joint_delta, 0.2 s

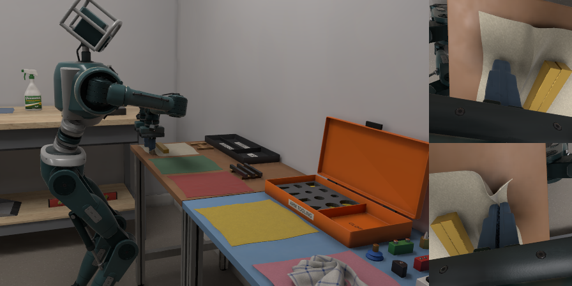R joints 79 1 -101 98 78 -80 9, 328 81 13, -1 1 -100, -100 2 1, 2. L joints 70 59 -92 128 69 -81 -21, 334 210 17, 1 -1 -100, 100 -3 1, 0. Torso joints 364. Base. Camera -181 -1872 526, 38 90 -23, 92 -39 3

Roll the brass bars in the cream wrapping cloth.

R498500497498497502499500 L513500509505519480506515 B500500500
